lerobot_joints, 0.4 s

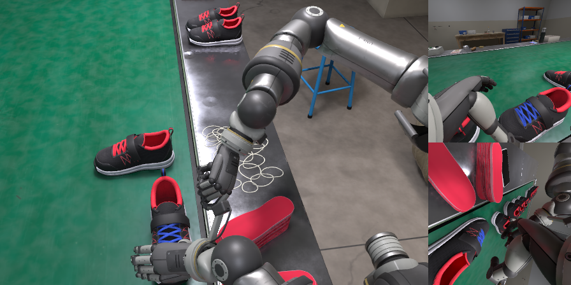R joints 139 55 -103 116 70 -41 -40, 735 -135 154, 75 -15 -64, -1 97 -24, 25, tips 13 13 90, 14 65 92, 5 37 63, -8 34 56, -18 33 50. L joints 117 30 -80 91 60 -49 81, 799 -29 131, 0 -61 -79, -100 -1 0, 81, tips 13 21 98, 18 -100 98, 3 -101 99, -11 -101 96, -24 -98 78. Torso joints 107. Camera 773 378 788, -10 -71 -70, -99 14 0
{"right_j1.pos": 138.9, "right_j2.pos": 55.1, "right_j3.pos": -102.6, "right_j4.pos": 116.2, "right_j5.pos": 70.4, "right_j6.pos": -41.0, "right_j7.pos": -40.4, "right_grip.pos": 32, "right_thumb_x.pos": 13.1, "right_thumb_y.pos": 13.0, "right_thumb_z.pos": 90.4, "right_index_x.pos": 13.6, "right_index_y.pos": 65.3, "right_index_z.pos": 91.7, "right_middle_x.pos": 4.9, "right_middle_y.pos": 36.7, "right_middle_z.pos": 62.5, "right_ring_x.pos": -8.4, "right_ring_y.pos": 33.7, "right_ring_z.pos": 55.9, "right_little_x.pos": -18.1, "right_little_y.pos": 32.7, "right_little_z.pos": 49.8, "left_j1.pos": 116.7, "left_j2.pos": 30.3, "left_j3.pos": -79.9, "left_j4.pos": 91.3, "left_j5.pos": 60.1, "left_j6.pos": -48.9, "left_j7.pos": 81.0, "left_grip.pos": 100, "left_thumb_x.pos": 12.9, "left_thumb_y.pos": 21.3, "left_thumb_z.pos": 97.5, "left_index_x.pos": 17.5, "left_index_y.pos": -99.6, "left_index_z.pos": 97.8, "left_middle_x.pos": 3.3, "left_middle_y.pos": -100.6, "left_middle_z.pos": 98.5, "left_ring_x.pos": -10.6, "left_ring_y.pos": -100.9, "left_ring_z.pos": 95.7, "left_little_x.pos": -23.7, "left_little_y.pos": -98.2, "left_little_z.pos": 77.7, "t1.pos": 106.8}

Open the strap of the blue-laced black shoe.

{"right_j1.pos": 142.4, "right_j2.pos": 52.9, "right_j3.pos": -105.2, "right_j4.pos": 115.8, "right_j5.pos": 73.4, "right_j6.pos": -44.2, "right_j7.pos": -38.3, "right_grip.pos": 32, "right_thumb_x.pos": 13.1, "right_thumb_y.pos": 12.8, "right_thumb_z.pos": 90.4, "right_index_x.pos": 13.6, "right_index_y.pos": 65.4, "right_index_z.pos": 91.7, "right_middle_x.pos": 4.9, "right_middle_y.pos": 36.7, "right_middle_z.pos": 62.6, "right_ring_x.pos": -8.4, "right_ring_y.pos": 33.7, "right_ring_z.pos": 55.9, "right_little_x.pos": -17.9, "right_little_y.pos": 32.7, "right_little_z.pos": 49.6, "left_j1.pos": 116.7, "left_j2.pos": 30.3, "left_j3.pos": -79.9, "left_j4.pos": 91.4, "left_j5.pos": 60.1, "left_j6.pos": -49.0, "left_j7.pos": 81.1, "left_grip.pos": 100, "left_thumb_x.pos": 13.0, "left_thumb_y.pos": 20.9, "left_thumb_z.pos": 97.3, "left_index_x.pos": 17.5, "left_index_y.pos": -99.7, "left_index_z.pos": 97.7, "left_middle_x.pos": 3.3, "left_middle_y.pos": -100.6, "left_middle_z.pos": 98.4, "left_ring_x.pos": -10.6, "left_ring_y.pos": -100.6, "left_ring_z.pos": 95.3, "left_little_x.pos": -23.6, "left_little_y.pos": -98.0, "left_little_z.pos": 77.8, "t1.pos": 106.6}
